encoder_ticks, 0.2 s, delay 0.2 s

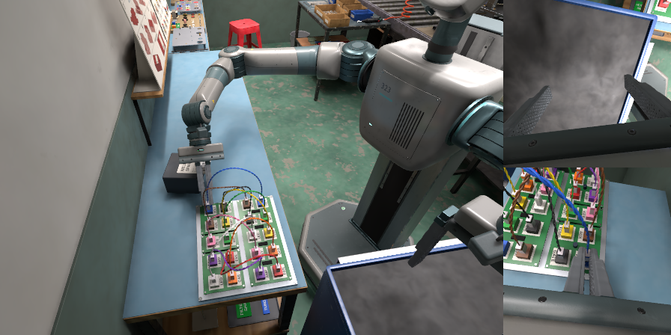R joints 81 48 -85 99 -78 49 -28, 675 -125 857, 22 65 -73, 95 -32 0, 8. L joints 128 68 -100 117 -66 106 -130, 451 399 1064, 0 0 -100, 0 -100 0, 128. Torso joints 593. Base. Camera 805 403 1509, -33 -63 -70, -88 47 -1
2965,2589,1076,3170,1159,2603,1732,8,3501,2826,907,3374,1295,3253,572,128,593,0,0,2048

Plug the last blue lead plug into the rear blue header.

2956,2584,1069,3166,1148,2595,1733,0,3501,2824,907,3371,1295,3253,571,128,592,0,0,2048
